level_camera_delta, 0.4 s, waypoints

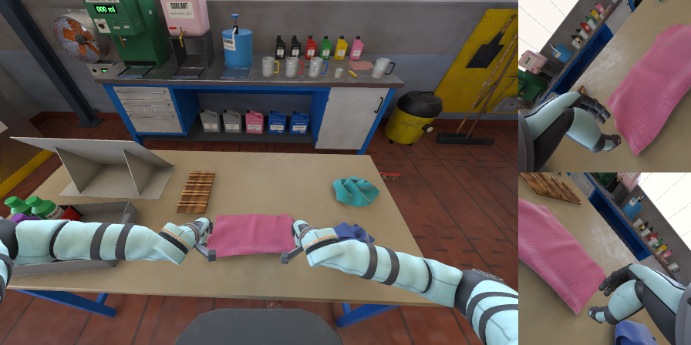R 117 588 271, -1 100 1, -5 -1 100, 30, tips 13 18 104, 18 61 105, 4 61 105. L -164 588 279, -1 100 0, -9 0 -100, 31, tips 12 -18 104, 18 -61 105, 3 -61 105. Base. Head 0 45. Camera 1504, 0 72 69, 100 0 0

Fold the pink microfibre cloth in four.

R537424532500458500499t500500500i500500500m500500500 L508423548500542500501t500501500m500500500 B500500500
